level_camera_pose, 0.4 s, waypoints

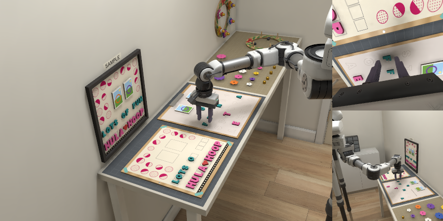R 100 895 1310, 0 100 1, -88 0 47, 38. Base. Camera 929, -4 54 84, 100 7 0
R525724578500600501412500547038 B500500500

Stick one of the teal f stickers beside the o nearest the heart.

R525728578501600501412500548038 B501500500
